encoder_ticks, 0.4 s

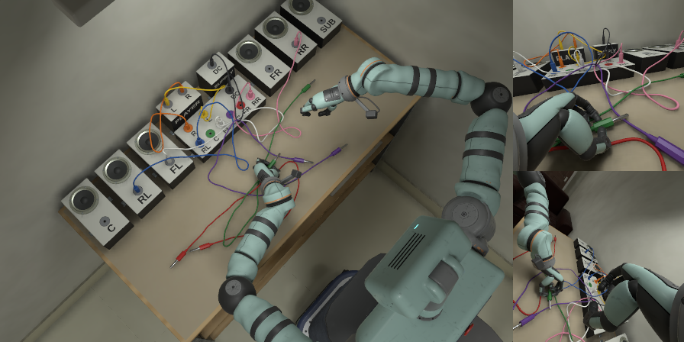R joints 77 87 -52 106 126 -51 -5, 564 -233 231, 16 20 -97, 61 75 26, 12, tips 14 22 91, 14 56 91, 5 37 62. L joints 82 22 -80 78 38 -56 138, 603 -119 1, 11 -61 -79, -98 -18 0, 2, tips 14 -28 90, 16 -48 92, 5 -36 55. Torso joints 160. Base. Camera 273 293 1421, 23 -24 -94, -73 -68 0
2920,3039,1457,3251,3479,1462,1996,12,14,22,91,14,56,91,5,37,62,2979,2294,1135,2940,2477,1409,3616,2,14,-28,90,16,-48,92,5,-36,55,160,0,0,2048

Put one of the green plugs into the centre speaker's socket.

2919,3039,1457,3251,3478,1462,1996,12,14,22,91,14,56,91,5,37,62,3004,2311,1129,2964,2510,1397,3619,0,15,-38,85,18,-37,86,5,-36,54,160,0,0,2048
